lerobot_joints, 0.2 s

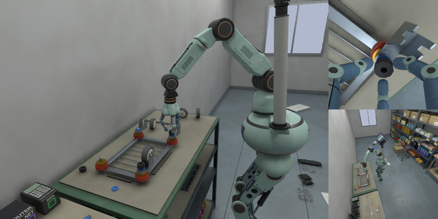R joints -34 35 98 -5 43 -150, 422 295 111, 0 0 -100, -99 -13 0, 37, tips 0 -26 147, 23 13 147, -23 13 147. Torso joints 301. Base. Camera 18 1272 607, 39 -86 -34, -92 -40 -4
{"j1.pos": -34.3, "j2.pos": 34.8, "j3.pos": 98.0, "j4.pos": -4.8, "j5.pos": 42.5, "j6.pos": -149.6, "grip.pos": 26, "thumb_x.pos": 0.0, "thumb_y.pos": -26.3, "thumb_z.pos": 146.8, "index_x.pos": 22.7, "index_y.pos": 12.8, "index_z.pos": 146.5, "middle_x.pos": -23.2, "middle_y.pos": 12.9, "middle_z.pos": 146.9, "t1.pos": 301.1, "forward.pos": 0.0, "left.pos": 0.0, "turn_left.pos": 0.0}

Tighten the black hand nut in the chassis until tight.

{"j1.pos": -34.3, "j2.pos": 35.2, "j3.pos": 98.0, "j4.pos": -4.9, "j5.pos": 42.1, "j6.pos": -167.0, "grip.pos": 26, "thumb_x.pos": 0.0, "thumb_y.pos": -26.4, "thumb_z.pos": 146.8, "index_x.pos": 22.9, "index_y.pos": 12.8, "index_z.pos": 146.5, "middle_x.pos": -23.0, "middle_y.pos": 12.9, "middle_z.pos": 146.8, "t1.pos": 301.1, "forward.pos": 0.0, "left.pos": -0.1, "turn_left.pos": 0.0}
